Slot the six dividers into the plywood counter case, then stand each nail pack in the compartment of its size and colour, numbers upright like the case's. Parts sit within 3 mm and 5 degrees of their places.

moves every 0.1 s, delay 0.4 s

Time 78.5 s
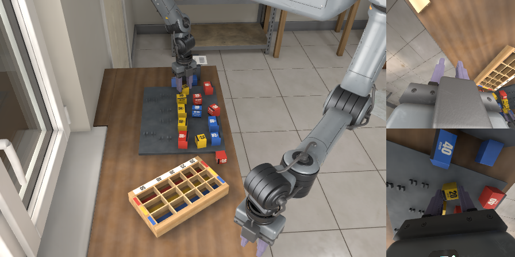C542 R494730574500600500586500552039e456595565 L536692362500600500423500563030e597640428

R500500500500500500497
hold
hold
R500494500
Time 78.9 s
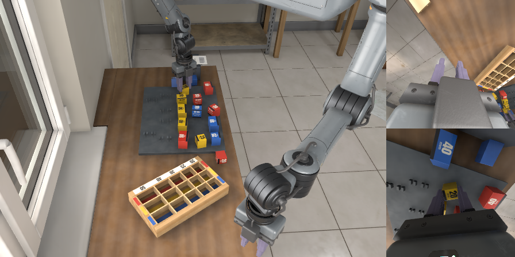C542 R494730574500600500586500552033e456595565 L536692362500600500423500563030e597640428

R500485500
R500471500
R500460498500501500500
R501462489500504500500
R503472476500508500500
R507486458500514500500
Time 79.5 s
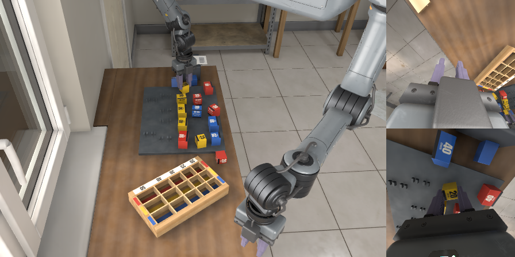C542 R494723574500600500586500552033e454589567 L537692362500600500423500563030e597640428

R509496444500519500500
R510500437500521500500
R510500436500521500500
R510500436499522500500
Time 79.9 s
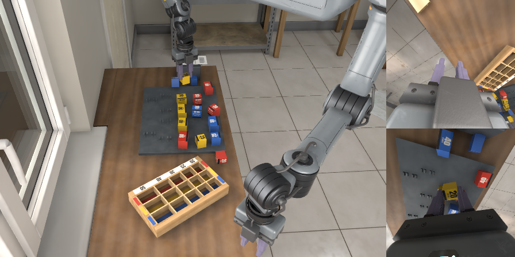C542 R496711563500600500592500540033e451579569 L536692362500600500423500563030e597640428

R511500436499522499500e496525478
R511500435500522499500
R509500435500522500500
R510500436500522500500
